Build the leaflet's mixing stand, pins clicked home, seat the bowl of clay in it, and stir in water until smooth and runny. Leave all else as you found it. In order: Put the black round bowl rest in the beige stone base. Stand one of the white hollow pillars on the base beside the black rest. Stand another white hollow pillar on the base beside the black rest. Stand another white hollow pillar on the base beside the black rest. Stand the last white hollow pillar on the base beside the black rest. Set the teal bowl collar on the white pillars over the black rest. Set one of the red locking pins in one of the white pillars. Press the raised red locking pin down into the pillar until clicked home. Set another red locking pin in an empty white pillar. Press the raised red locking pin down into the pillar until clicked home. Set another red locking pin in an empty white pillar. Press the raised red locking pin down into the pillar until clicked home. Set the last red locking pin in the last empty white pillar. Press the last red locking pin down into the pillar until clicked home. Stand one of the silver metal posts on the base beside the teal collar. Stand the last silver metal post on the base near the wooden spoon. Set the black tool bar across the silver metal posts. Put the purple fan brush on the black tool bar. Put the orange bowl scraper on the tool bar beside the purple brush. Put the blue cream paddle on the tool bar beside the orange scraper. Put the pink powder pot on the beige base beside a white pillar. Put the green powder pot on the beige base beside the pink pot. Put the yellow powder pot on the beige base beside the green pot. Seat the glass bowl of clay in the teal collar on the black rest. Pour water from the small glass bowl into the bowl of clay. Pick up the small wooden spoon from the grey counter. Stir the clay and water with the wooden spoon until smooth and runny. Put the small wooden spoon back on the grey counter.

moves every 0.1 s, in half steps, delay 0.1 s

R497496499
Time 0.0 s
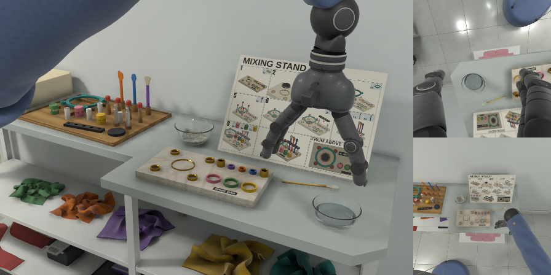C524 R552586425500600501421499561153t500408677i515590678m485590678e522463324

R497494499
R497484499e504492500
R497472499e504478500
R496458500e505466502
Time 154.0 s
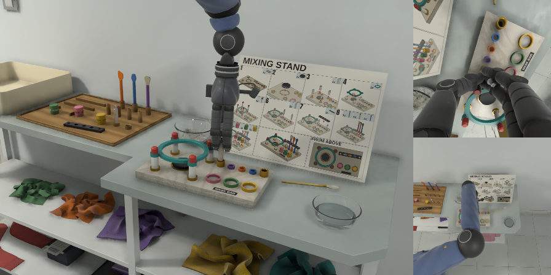C524 R514611497499600492484492402000t500494675i515508677m485506677e476479412

hold
hold
R496484502
R496470502
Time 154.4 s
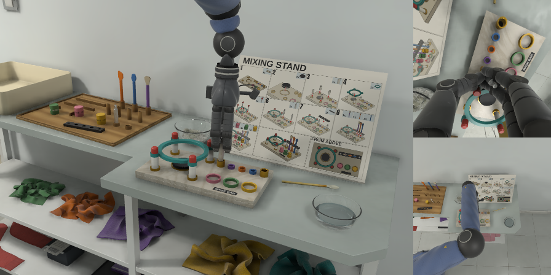C524 R514611497499600492484492402000t500494675i515508677m485506677e476478412

R496472500t500502499i500499500m500498499
Rt500501500
Ri500500501m500499500
Rt500500501
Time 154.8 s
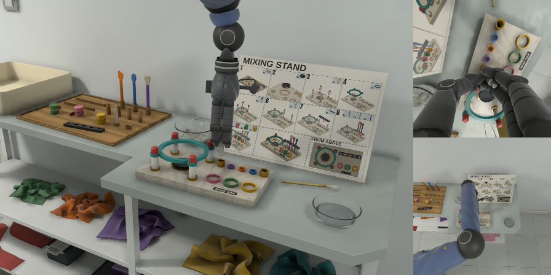C524 R513607497499600493484492402000t500494675i515508677m485506677e476477411

R498498501498500501500
R499498503494500501500t500502499i500499499m500498499
R498498505487500501500t500503499i500498499m500497499
R497502508481500502500t500504499i500497499m500496499
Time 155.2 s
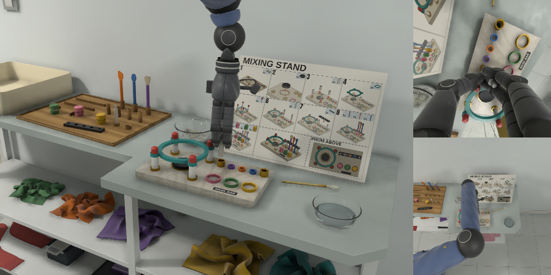C524 R514607497498600491484491402000t500493676i515508678m485506678e476477413

R496504506477500502500t500503499i500498499m500497499
R498502505479500503500t500502499m500498499
R497498504486500502500i500499500
R498502501491500500500i500498500m500497499
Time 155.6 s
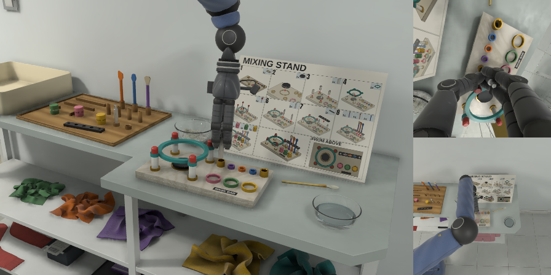C524 R514609498496597476485476404000t500494676i515508677m485506678e475477430

R497506499i500499500m500498500
R496508500t500501500
R496508500
R497508499t500501500m500499499
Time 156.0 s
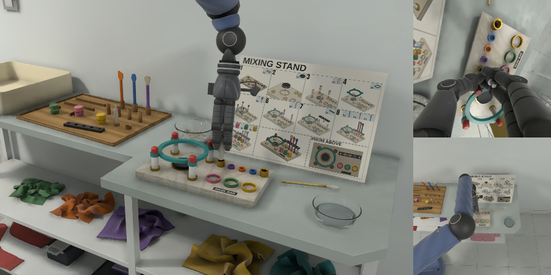C524 R514610498496596473485473405000t500493676i515508678m485506678e475479432

R498508501t500501500
R497510499
R497512499
R497512499
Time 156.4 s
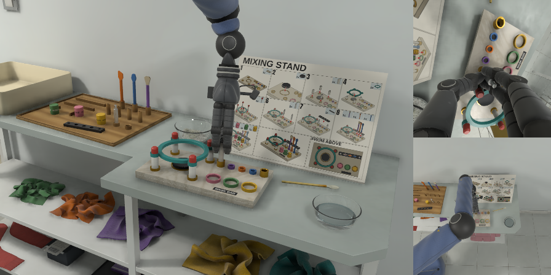C524 R514613498496596473485473405000t500493676i515508678m485506678e475480433

R496512500
R496508500
hold
Rt500501499
